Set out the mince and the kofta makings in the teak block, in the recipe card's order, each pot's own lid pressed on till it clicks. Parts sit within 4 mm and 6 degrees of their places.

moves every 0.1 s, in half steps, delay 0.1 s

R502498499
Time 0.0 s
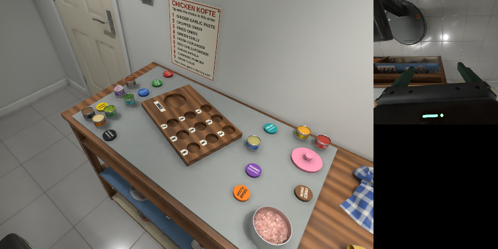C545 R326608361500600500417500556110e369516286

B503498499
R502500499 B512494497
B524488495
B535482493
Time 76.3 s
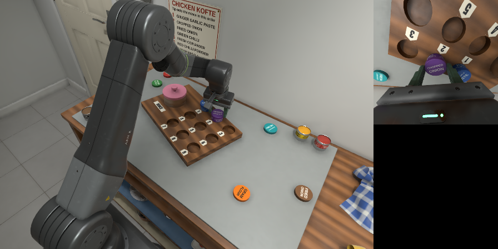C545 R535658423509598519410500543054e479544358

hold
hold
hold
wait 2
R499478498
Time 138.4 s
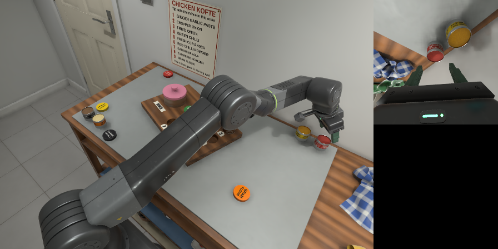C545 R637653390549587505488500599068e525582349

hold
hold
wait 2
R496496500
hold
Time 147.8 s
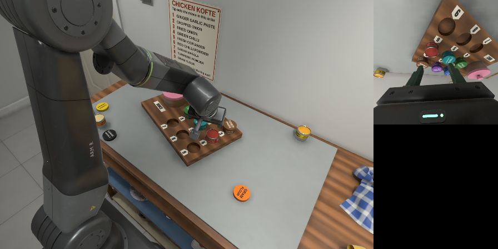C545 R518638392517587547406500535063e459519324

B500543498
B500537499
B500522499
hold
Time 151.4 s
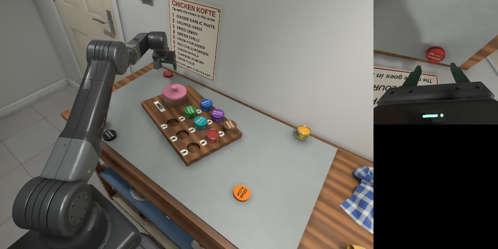C545 R475661519511587548402500522074e441585406

R500498496
R501500497
R501502497
R500514496
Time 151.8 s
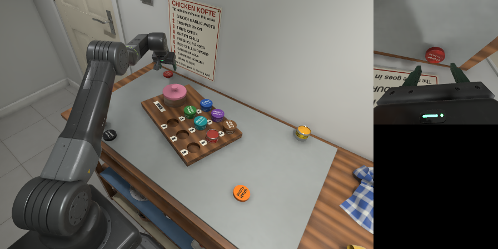C545 R475662519511587549402500522074e441585406

R500530496
R500536496
R500532496500500500469
R501520497
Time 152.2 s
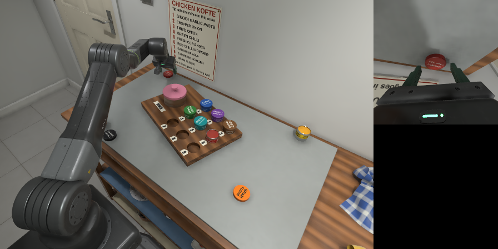C545 R475669518511587549402500522074e441588407

R501510497
hold
hold
hold
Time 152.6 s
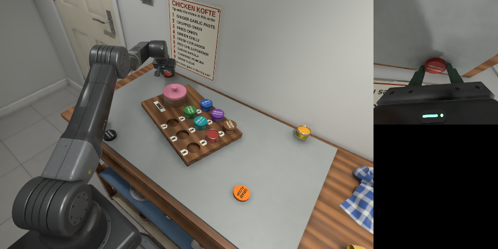C545 R475670518511587548402500522055e441589407

hold
R498492496
R498486496
R499476498
R501468497
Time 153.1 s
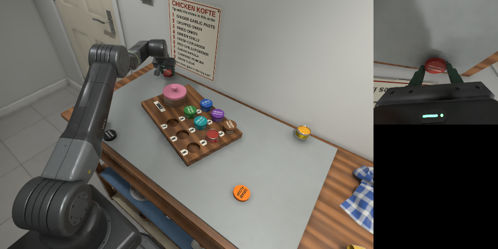C545 R475667519511587548402500522055e441587406

R501462497
R501464497
R501476497
hold
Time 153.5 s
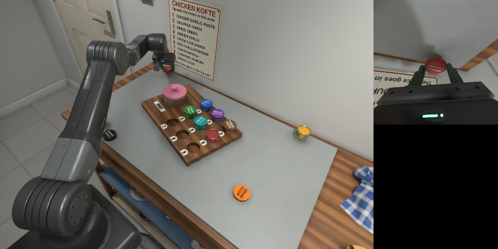C545 R475661518511587548402500522055e441584405

hold
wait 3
R500496496
hold
hold
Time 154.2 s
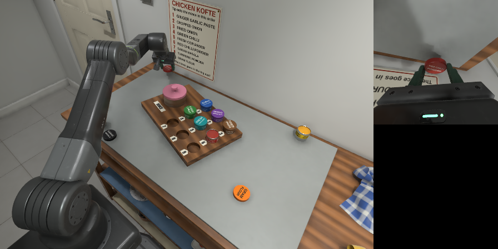C545 R475661518511587548402500522055e441584405

hold
R502478495
R505456487
R513436466
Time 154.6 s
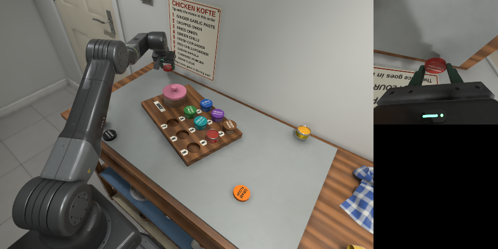C545 R476657518511587549402500522055e441581404

R524430441500502500500
R533436422
R540454408500502500500
R541472401498504501500
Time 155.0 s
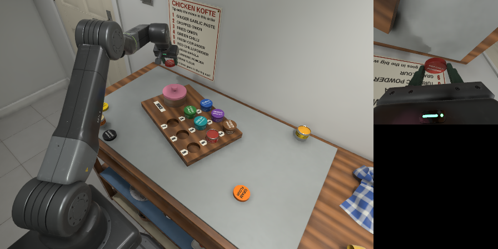C545 R482645503512586549403500523055e443561393

R542482398
R544488397
R543490395500502500500
R542492396
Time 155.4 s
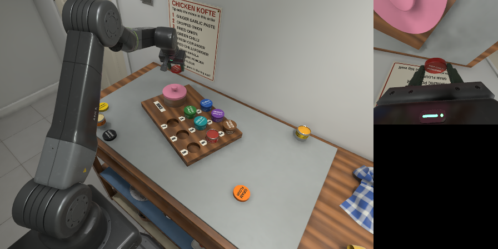C545 R491642481512587549403500525055e447546380

R544492397500504500500
R544492397
R544490397
R542490398498502501500
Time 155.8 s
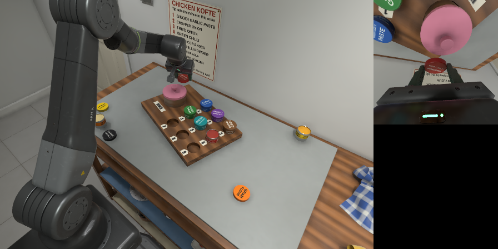C545 R501641457513586549404500527055e451536367

R542492398
R542494398497504499500
R544492397
R542492398500502500500
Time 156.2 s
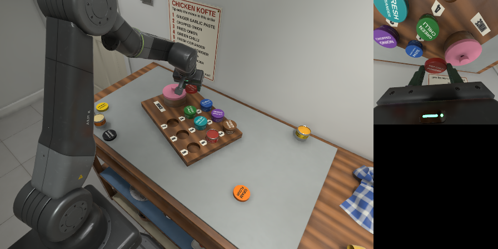C545 R510639435514587548404500528055e454530355

R542492398500502500500
R542492398
R542496398500502500500
R542504398500504500500
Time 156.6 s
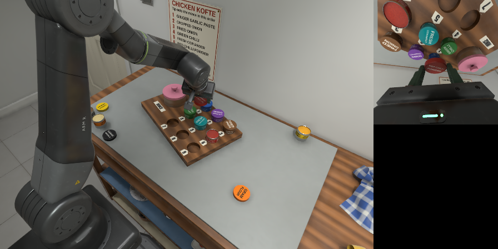C545 R518638416515586548404500530055e456525343

R541514401
R538534409498502501500
R531550423498502501500
R520554452
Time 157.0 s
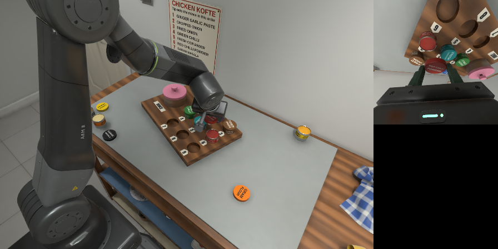C545 R526645397515587548405499531055e462525338

R507546477
R499526494
hold
hold
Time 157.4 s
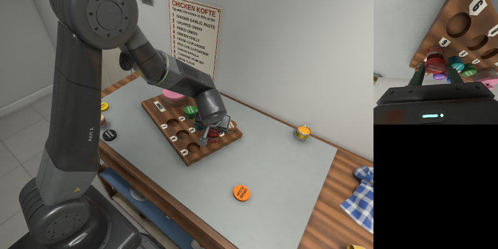C545 R528652394515587547405500531055e467527340

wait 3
R498498501
hold
R498500501
hold
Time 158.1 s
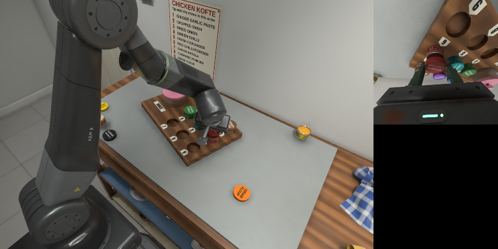C545 R528651395515587547405500532055e467527340

R497498499
hold
R497504499
R497516499
R497522499
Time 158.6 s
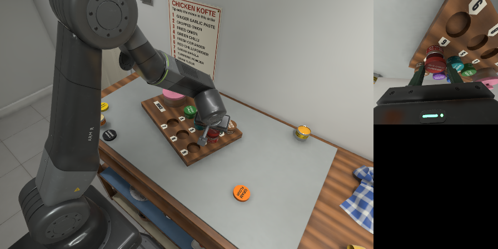C545 R527652395515587547405500531055e467528340

R499522498
R498522496
R497522499
R497516499
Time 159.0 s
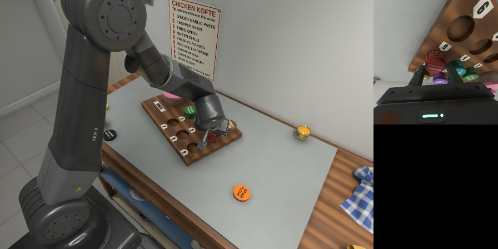C545 R527658395515587547405500531055e470530342

hold
R497506499
R497494499
R497488499
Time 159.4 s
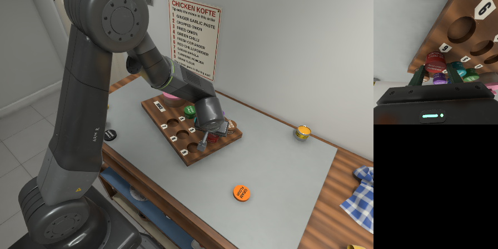C545 R527658395515587548405499532055e470530342

R497488499
hold
R499496498
hold
